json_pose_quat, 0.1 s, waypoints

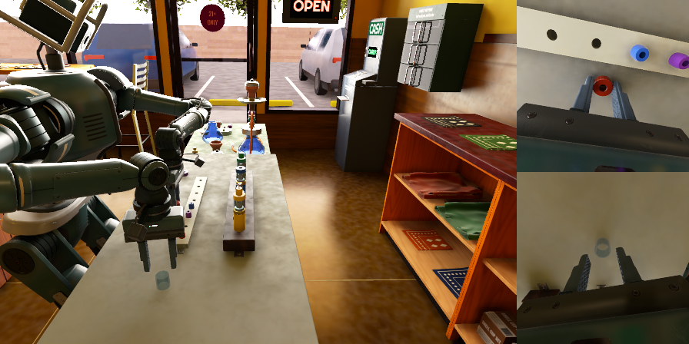R 345 -336 62, 0 -1 -100, -99 -17 0, 42. L 297 10 17, 0 0 -100, -4 -100 0, 28. Base. Camera 530 -881 506, 3 92 -40, 100 -2 2
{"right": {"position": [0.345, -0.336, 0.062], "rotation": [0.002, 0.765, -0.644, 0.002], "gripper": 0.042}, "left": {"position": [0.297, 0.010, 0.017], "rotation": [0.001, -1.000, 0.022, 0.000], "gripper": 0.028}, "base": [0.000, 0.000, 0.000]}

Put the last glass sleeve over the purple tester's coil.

{"right": {"position": [0.346, -0.337, 0.061]}, "left": {"position": [0.297, 0.009, 0.017], "rotation": [0.001, -1.000, 0.023, 0.000], "gripper": 0.019}}
